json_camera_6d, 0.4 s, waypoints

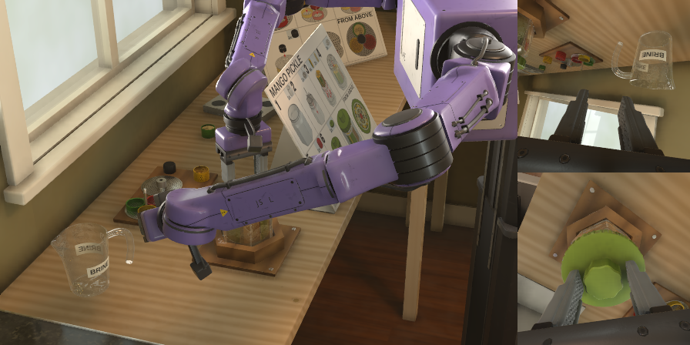R -26 25 1629, 2 88 48, -90 22 -37, 54. L -171 85 1445, -35 10 93, -90 24 -36, 38. Base. Camera 944, -3 -88 -48
{"right": {"position": [-0.026, 0.025, 1.629], "rotation": [0.430, 0.423, -0.798, -0.902, 0.224, -0.368], "gripper": 0.054}, "left": {"position": [-0.171, 0.085, 1.445], "rotation": [0.258, 0.966, -0.006, -0.901, 0.239, -0.361], "gripper": 0.038}, "base": [0.000, 0.000, 0.000]}

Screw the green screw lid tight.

{"right": {"position": [-0.026, 0.025, 1.629], "rotation": [0.430, 0.423, -0.798, -0.902, 0.224, -0.368], "gripper": 0.019}, "left": {"position": [-0.171, 0.084, 1.445], "rotation": [0.256, 0.967, -0.007, -0.901, 0.236, -0.363], "gripper": 0.038}, "base": [0.000, 0.000, 0.000]}
